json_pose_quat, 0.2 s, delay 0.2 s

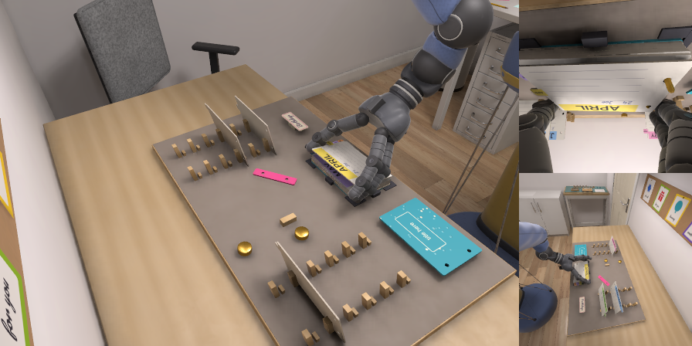R 748 -116 54, 76 -5 -65, 11 99 4, 148, tips 0 -87 176, 15 77 178, -15 89 178. Base. Camera 1160 328 571, -35 -66 -67, -87 50 -3
{"arm": {"position": [0.748, -0.116, 0.054], "rotation": [0.420, 0.058, 0.905, -0.002], "gripper": 0.148, "thumb": [0.000, -0.087, 0.176], "index": [0.015, 0.077, 0.178], "middle": [-0.015, 0.089, 0.178]}, "base": [0.000, 0.000, 0.000]}

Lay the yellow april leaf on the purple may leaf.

{"arm": {"rotation": [0.420, 0.056, 0.906, -0.007], "gripper": 0.152, "thumb": [0.000, -0.100, 0.172], "index": [0.015, 0.099, 0.173], "middle": [-0.015, 0.103, 0.171]}}
